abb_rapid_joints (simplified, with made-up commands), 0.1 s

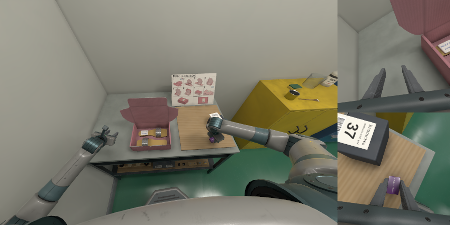R joints 32 53 -66 108 36 -87 128, 471 -405 50, 8 -30 -95, -96 -27 0, 34. L joints 4 40 -26 112 10 -58 18, 597 336 108, 70 1 -72, -27 -92 -28, 49. Torso joints 914. Base. Head -8 50. Camera 131 -11 835, 63 -9 -77, -14 -99 0
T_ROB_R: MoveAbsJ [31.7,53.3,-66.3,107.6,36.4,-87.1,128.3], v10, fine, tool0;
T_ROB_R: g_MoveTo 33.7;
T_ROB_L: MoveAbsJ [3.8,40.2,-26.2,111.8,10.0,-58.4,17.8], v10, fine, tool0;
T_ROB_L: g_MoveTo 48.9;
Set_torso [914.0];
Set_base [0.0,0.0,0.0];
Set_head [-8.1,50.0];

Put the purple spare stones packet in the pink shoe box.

T_ROB_R: MoveAbsJ [35.6,54.7,-65.1,115.0,40.7,-93.6,127.6], v300, fine, tool0;
T_ROB_R: g_MoveTo 29.1;
T_ROB_L: MoveAbsJ [3.8,40.1,-26.2,111.7,10.0,-58.3,17.8], v10, fine, tool0;
Set_base [0.0,0.1,0.0];
